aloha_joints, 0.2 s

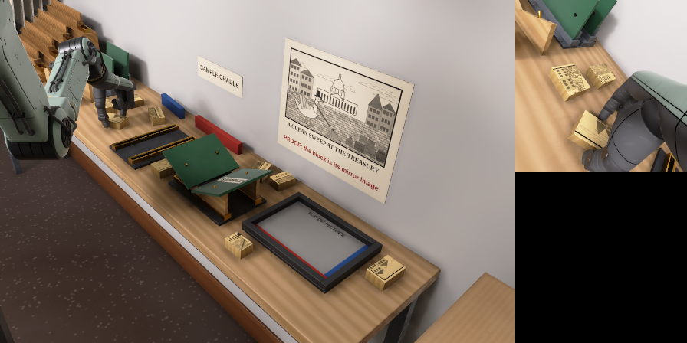R joints -24 20 82 -18 -70 30, 675 223 26, -1 0 -100, 100 -8 -1, 35, tips 20 19 149, 20 94 150, 8 53 90, -13 48 80. Torso joints 612. Base. Camera -346 -540 646, 80 25 -55, 32 -95 5
[-0.425, 0.356, 1.436, -0.311, -1.230, 0.523, 0.31, 0.020, 0.019, 0.149, 0.020, 0.094, 0.150, 0.008, 0.053, 0.090, -0.013, 0.048, 0.080, 0.612, 0.000, 0.000, 0.000]

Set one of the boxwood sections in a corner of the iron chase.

[-0.425, 0.354, 1.432, -0.312, -1.223, 0.527, 0.25, 0.020, 0.023, 0.149, 0.020, 0.089, 0.150, 0.008, 0.052, 0.090, -0.013, 0.048, 0.080, 0.612, 0.000, 0.000, 0.000]
